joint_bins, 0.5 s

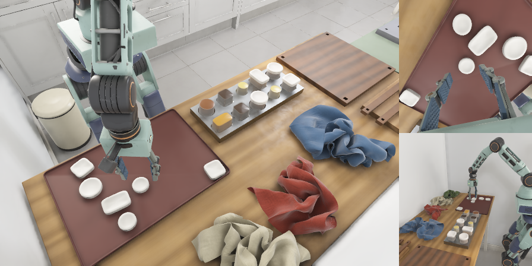R joints -3 42 -29 100 27 46 1, 510 -159 68, -1 1 -100, -64 -77 0, 68. Torso joints 399. Base. Camera 868 -256 669, -48 40 -78, 62 79 2

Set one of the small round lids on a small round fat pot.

133 135 132 126 132 123 125 125 128 128 128 128
